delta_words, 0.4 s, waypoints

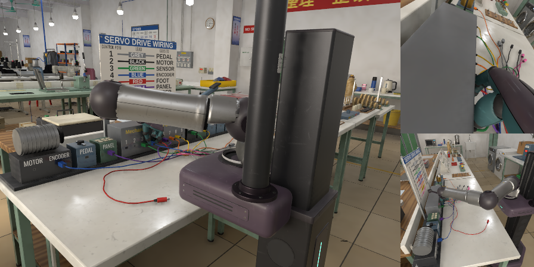R -201 342 1174, -13 96 24, 81 -4 59, 9, tips 8 37 123, 22 60 125, 6 63 126, -10 43 56, -22 42 51. Base. Camera 403, 1 25 97, 100 -4 0

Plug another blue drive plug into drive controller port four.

R right 2 down 1 ccw 8 close 9t511530486i498485494m499482491r499500500l501499500 B500500500
